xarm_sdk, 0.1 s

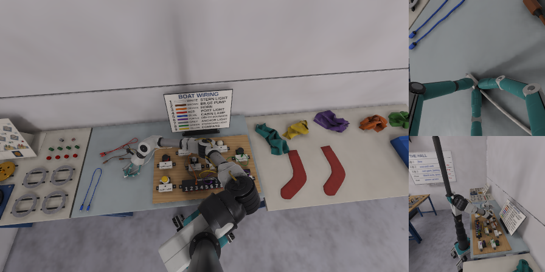R 564 203 2, 2 71 -71, -2 -71 -71, 8, tips 0 -13 200, 8 4 199, -8 4 199. Base. Camera 33 -42 1100, 38 -27 -89, -59 -81 0
arm.set_servo_cartesian([563.6, 203.1, 2.3, -134.9, -0.1, -1.7])
arm.set_gripper_position(37)
arm.move_thumb(0.0, -12.5, 199.8)
arm.move_index(8.1, 4.1, 198.7)
arm.move_middle(-8.0, 3.8, 198.7)
base.move(0.0, 0.0, 0.0)

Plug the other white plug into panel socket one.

arm.set_servo_cartesian([563.1, 203.4, 15.3, -134.9, -0.1, -1.7])
arm.set_gripper_position(0)
arm.move_thumb(0.0, -11.7, 199.6)
arm.move_index(2.3, 3.0, 197.0)
arm.move_middle(-2.7, 2.2, 196.6)
